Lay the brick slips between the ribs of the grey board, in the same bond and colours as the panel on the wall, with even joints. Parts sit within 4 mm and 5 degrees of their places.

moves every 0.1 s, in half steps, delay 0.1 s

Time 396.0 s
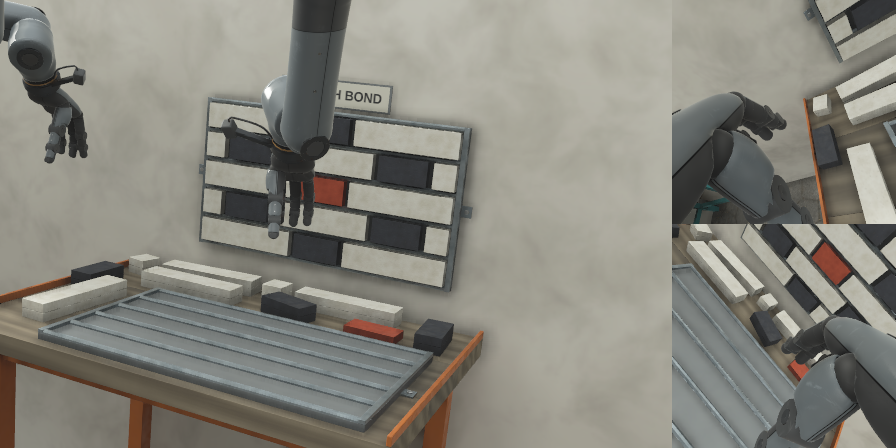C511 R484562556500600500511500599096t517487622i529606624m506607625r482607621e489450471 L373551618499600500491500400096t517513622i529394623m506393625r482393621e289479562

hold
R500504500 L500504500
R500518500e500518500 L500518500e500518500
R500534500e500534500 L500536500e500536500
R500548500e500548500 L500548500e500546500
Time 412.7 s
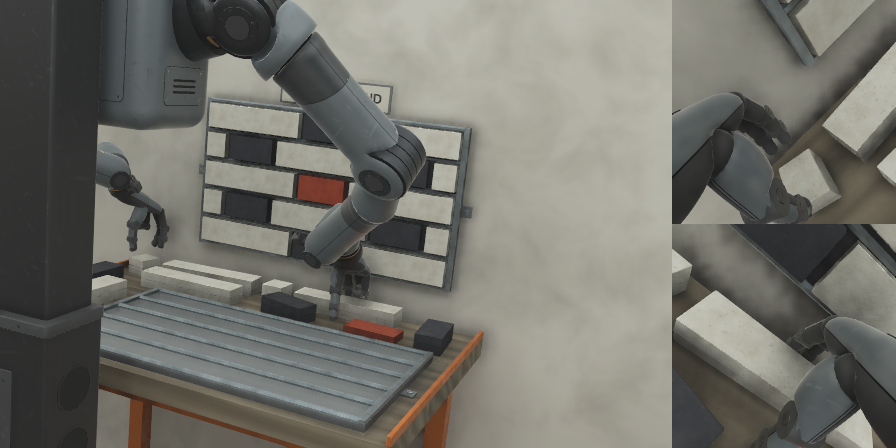C511 R515620638500600500539500592090t517495624i529601624m506601625r487540567e523531537 L397608689500600500443500418057t517490624i527417625m506416625r487460567e329531604

R492502482i500496501m500497500 L501504498
R498496495i499495501m500495500 L499520497
R502490507i499494502 L501532498
R504480508m500495500 L501534498
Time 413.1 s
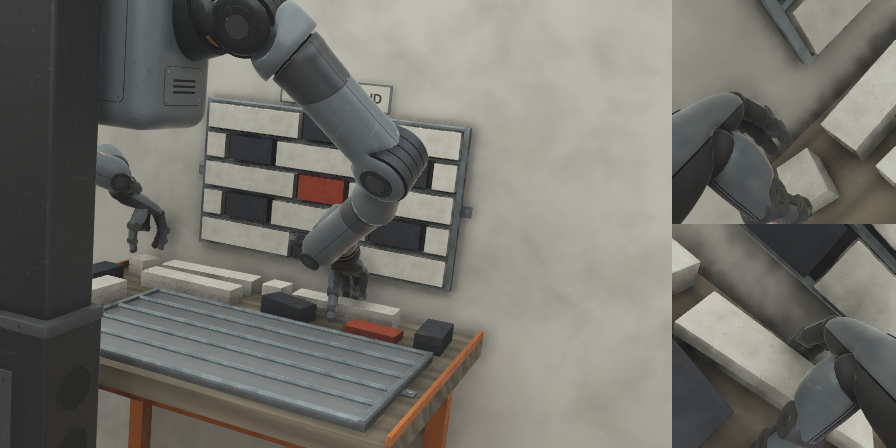C511 R514620636500600500539500592090t517494624i529601624m506601624r487540567e523531535 L397610689500600500443500418057t517490624i527417625m506416625r487460567e330531604

R501476503i500496501 L501528498
R500484500i500500499m500501500 L498514499
Ri500502499 L500504500
hold
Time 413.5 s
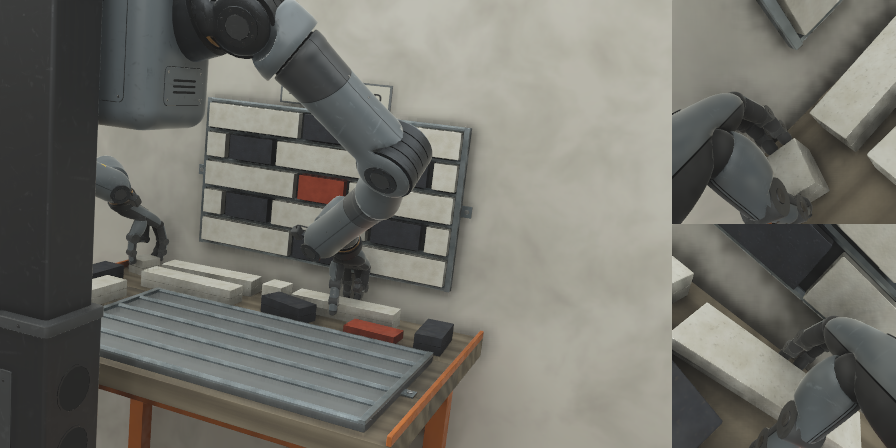C511 R514616636500600500539500592085t517494624i528595625m506597624r487540567e525529535 L397616689500600500443500418057t517490624i527417625m506416625r487460567e332533604

Ri500502500
hold
Rt500501500i500499500m500498500 Lt500499500i500501500m500501500
R501500503t500507500i499493500m500493500 Lt500495500i500505500m500505500
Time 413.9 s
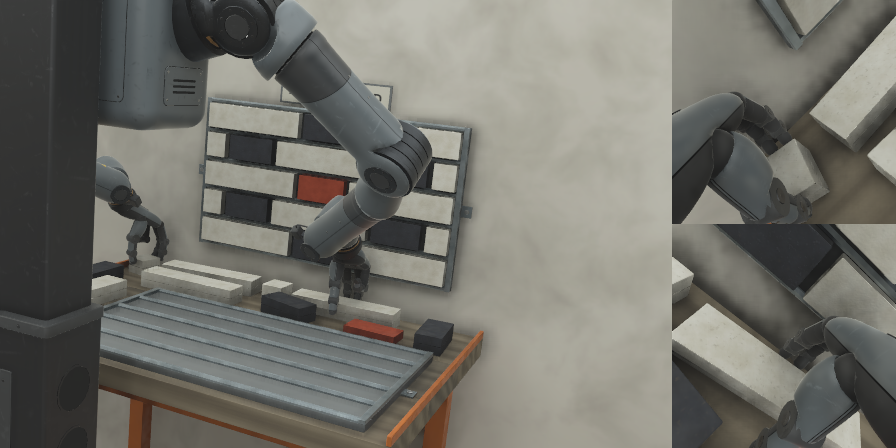C511 R514616636500600500539500592088t517494624i528599625m506598624r487540567e525529535 L398616689500600500443500418057t517490624i527417625m506416625r487460567e333534604

R502502505t500512500i499488500m500487500 L500500500
R502502505t500511500i499489500m500488500 L500502500t500495500i500505500m500505500
R502502505t500511500i499489500m500488500 Lt500498500i500501500m500501500
R502500505t500511500i500503500m500502500 Lt501484498i500507499m500507498r500500498
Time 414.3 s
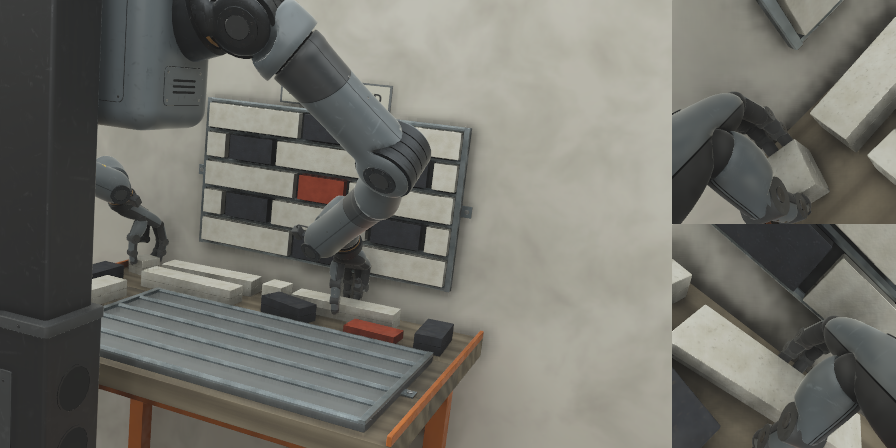C511 R515616637500600500539500592067t517505624i527588625m506589624r487540567e524529535 L398616689500600500443500418051t517488624i527420625m506420625r487460567e333534604

R502500505t500502500i500501500m500500501 Lt502471494i499513498m500512497r500500497
Rt500508499i500495499m500495499r500500499 Lt503465491i499516497m500516495
R501500503t501518498i499485499m500486498r500500497 L500498500t502469493i499515498m500514497r500500497
Rt502531494i498481498m500482496 L500490500i499516497m500516496r500500497
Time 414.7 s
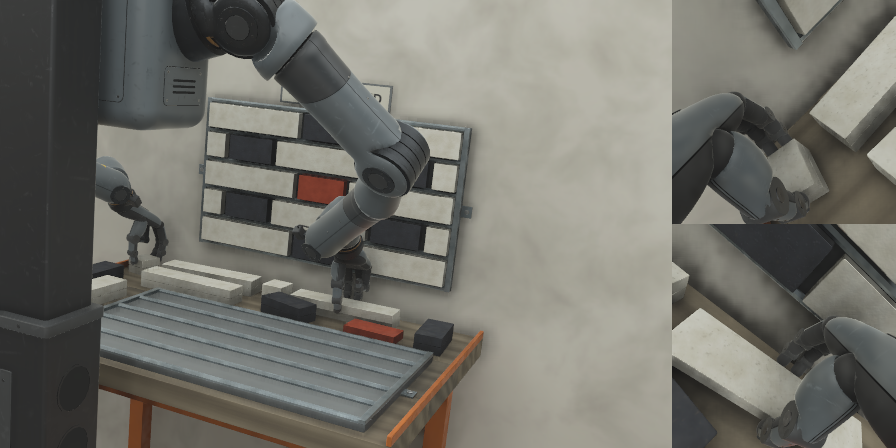C511 R515617638500600500539500592057t517512624i527586625m506585625r487540566e524529536 L397616689500600500443500418048t517485623i526421625m506421624r487460564e333534604

R501498503t502530493r500500497 L501480498t502473494i499514498m500514497
Rt503533492i499482498m500482496r500500497 L504470482t503477495i499512498m500512497r500500497
Rt503531492i499483497r500500497 L507466464t503480497i499510499m500511498
Rt503529493i499484498m500483497r500500497 L511468445500496500500t502482497i499509499m500509498r500500497
